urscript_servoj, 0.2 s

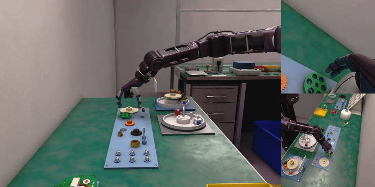R joints 82 47 -95 73 63 -48 43, 638 -280 60, -1 0 -100, 100 -9 -1, 68, tips 13 -1 104, 20 79 105, 5 80 105, -8 34 56, -18 33 50. Torso joints 599. Base. Camera 445 591 332, 16 -96 -24, -99 -16 -1
servoj([1.4330, 0.8221, -1.6647, 1.2702, 1.1065, -0.8385, 0.7536])
rq_move(40)
set_thumb([0.013, -0.001, 0.104])
set_index([0.020, 0.079, 0.105])
set_middle([0.005, 0.080, 0.105])
set_ring([-0.008, 0.034, 0.056])
set_little([-0.018, 0.033, 0.050])
set_torso([0.599])
set_base([0.000, 0.000, 0.0000])

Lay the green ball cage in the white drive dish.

servoj([1.4154, 0.7602, -1.6577, 1.1695, 1.0982, -0.8229, 0.7563])
set_thumb([0.013, 0.000, 0.104])
set_middle([0.005, 0.079, 0.105])
